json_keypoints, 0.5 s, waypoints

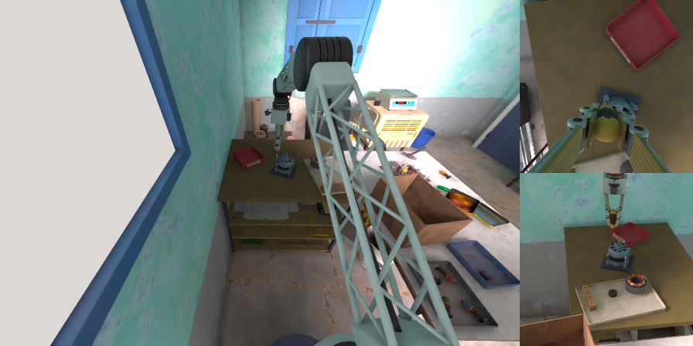R 1035 111 224, 0 0 -100, 97 -26 0, 29. Base. Camera 64 211 837, 75 1 -66, 1 -100 0
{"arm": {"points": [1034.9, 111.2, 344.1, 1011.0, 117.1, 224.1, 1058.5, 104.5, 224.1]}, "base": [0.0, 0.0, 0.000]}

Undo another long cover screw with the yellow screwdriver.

{"arm": {"points": [1035.2, 111.1, 337.6, 1027.0, 116.9, 217.6, 1043.0, 104.7, 217.6]}, "base": [0.1, -0.1, 0.000]}
